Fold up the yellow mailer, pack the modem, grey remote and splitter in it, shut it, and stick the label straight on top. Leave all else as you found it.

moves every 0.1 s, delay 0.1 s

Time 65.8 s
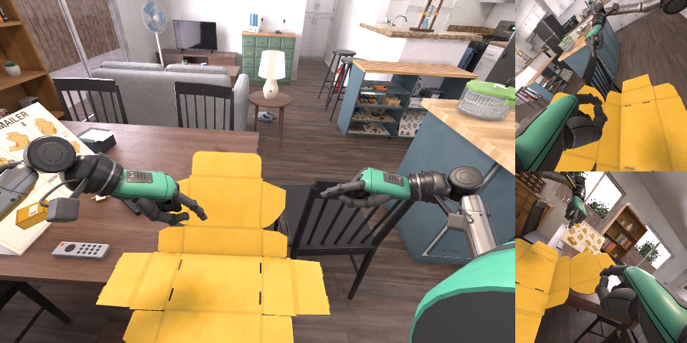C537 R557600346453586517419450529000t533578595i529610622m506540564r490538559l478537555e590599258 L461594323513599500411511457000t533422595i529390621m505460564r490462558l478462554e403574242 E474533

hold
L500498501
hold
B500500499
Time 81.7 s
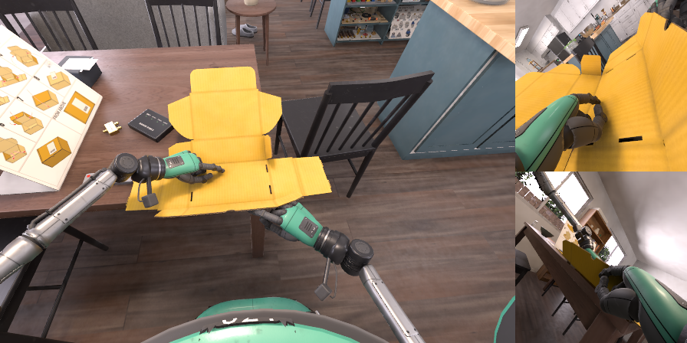C555 R507640310439568541444426538000t533578595i530606623m506540564r490538559l478537555e575597210 L460646341525596514419529449000t533422595i526387620m505460564r490462558l478462554e402584250 E496550

R499491525490506487500i497505498e535494533
R500494521490504487500i497507497r500501500e516499528
R500498519489503486500i497509497e494507519
R501502519489503486500i496509497 Li498534506
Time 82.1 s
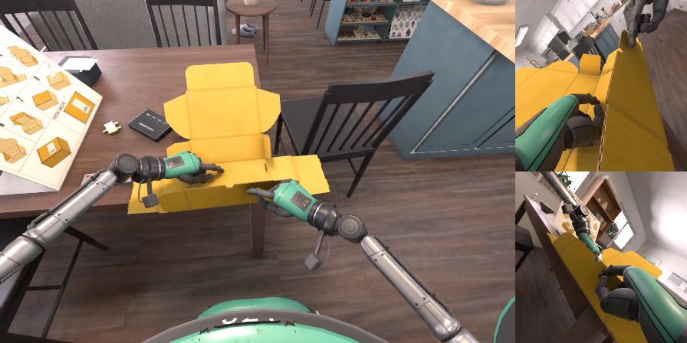C555 R507636319456583534434445551000t533578595i530605622m506540564r490537558l478537555e588595222 L460646341525596514419529449000t533422595i525388620m505460564r490462558l478462554e402584250 E496550

R502504515491502489500
R502505509494501494500 Li499534506
R501504500499501500500
R501502490505501507500 Li499534506
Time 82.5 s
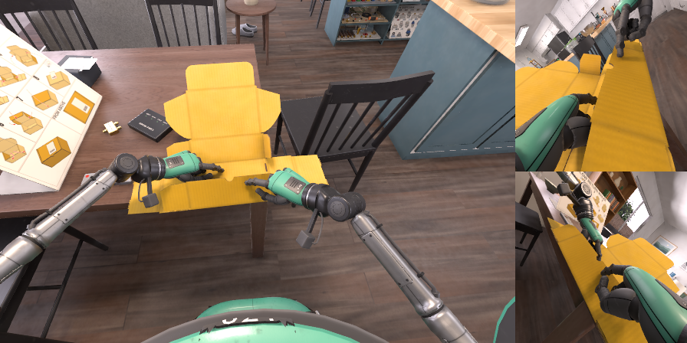C555 R508635323469592525428460557000t533578595i529613620m506540564r490538558l478537555e583598228 L460646341525596514419529449000t533422595i526388620m505460564r490462558l478462554e402584250 E496550

R502502484508500511500i498500500
R506505482508500510500i499499500e527484487 Li499534506
R509507483507500509500i499498501e523484488
R516512482506500508500i500498501e505491476
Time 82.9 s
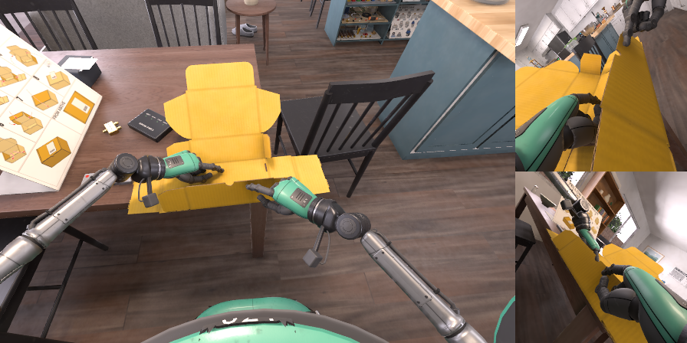C555 R508635318457584534435445552000t533578595i527614619m506540564r490538558l478537555e591594222 L460646342525596514419529448000t533422595i527388620m505460564r490462558l478462554e402584250 E496550

R525517480505501507500e482499460 Li499534506
R531519479504501506500i500497501
R535518482504500505500i501497501
R538517488503500503500
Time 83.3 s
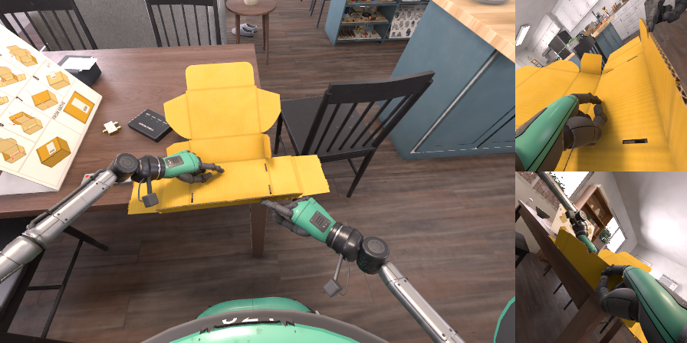C555 R518640309449576541442435548000t533578595i527612620m506540564r490538558l478537555e588591208 L460646342525596514420529448000t533422595i529388620m505460564r490462558l478462554e402584249 E496550

R540517493502500502500
R532513497501499502500i501500500
R515506500
hold
